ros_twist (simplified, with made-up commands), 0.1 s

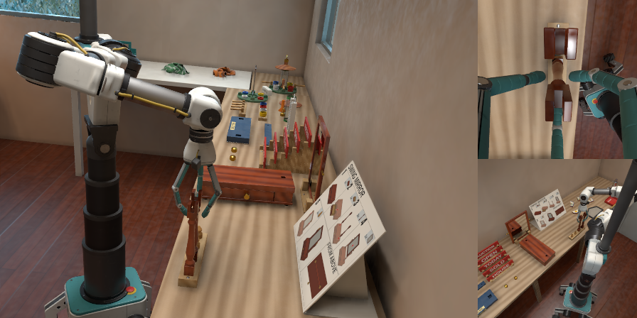R 146 -555 184, 0 0 -100, -53 85 0, 39, tips 0 -26 200, 22 13 200, -23 13 199. Base. Camera -259 -1526 784, 43 81 -39, 90 -43 9

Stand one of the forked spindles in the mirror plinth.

twist: {linear: {x: 0.000, y: -0.001, z: -0.096}, angular: {x: 0.00, y: 0.00, z: 0.00}}
gripper: {position: 0.026}
thumb: {thumb_x: 0.000, thumb_y: -0.026, thumb_z: 0.000}
index: {index_x: 0.022, index_y: 0.011, index_z: 0.000}
middle: {middle_x: -0.024, middle_y: 0.020, middle_z: 0.000}
cmd_vel: {linear: {x: 0.000, y: 0.000}, angular: {z: 0.00}}
